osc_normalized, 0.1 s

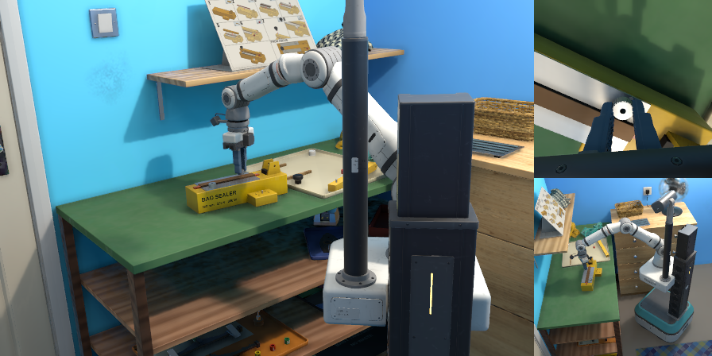R 460 520 92, 0 0 -100, 94 -33 0, 19. Base. Camera -1305 112 624, 94 17 -30, 17 -98 -5

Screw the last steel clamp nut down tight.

[0.000, 0.000, 0.000, 0.000, 0.000, -0.004, 0.47, 0.000, 0.000, 0.000]
